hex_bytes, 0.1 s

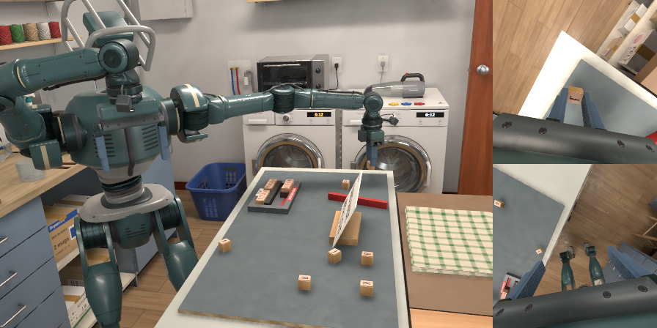R -248 282 883, 0 100 0, -91 0 -43, 110. L 400 534 1485, 0 100 1, 8 1 -100, 25. Base. Camera 1456, -2 33 94, 100 7 0

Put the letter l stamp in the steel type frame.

8008008008008008000007808447B88027F78C3D3C800800800
